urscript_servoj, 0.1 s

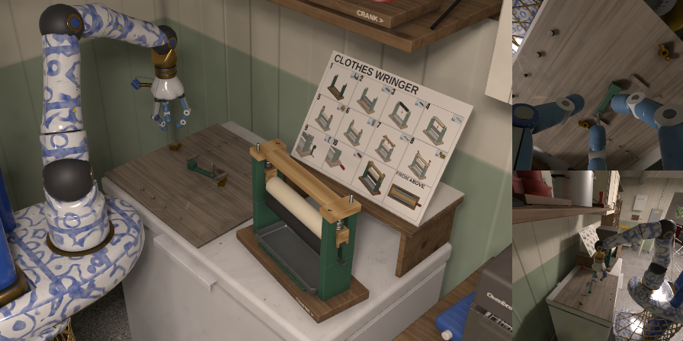R joints -59 28 -45 101 22 61 -2, 465 184 187, -1 -1 -100, 99 15 -1, 32, tips 0 -24 147, 21 12 146, -21 12 147. Torso joints 574. Base. Camera -438 -1190 1121, 55 62 -56, 74 -67 -1
servoj([-1.0333, 0.4875, -0.7887, 1.7680, 0.3842, 1.0655, -0.0429])
rq_move(198)
set_thumb([0.000, -0.024, 0.147])
set_index([0.021, 0.012, 0.146])
set_middle([-0.021, 0.012, 0.147])
set_torso([0.574])
set_base([0.000, 0.000, 0.0000])

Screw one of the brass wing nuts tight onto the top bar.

servoj([-0.9835, 0.6457, -0.6995, 1.6253, 0.4667, 1.0427, -0.0417])
set_index([0.021, 0.012, 0.147])
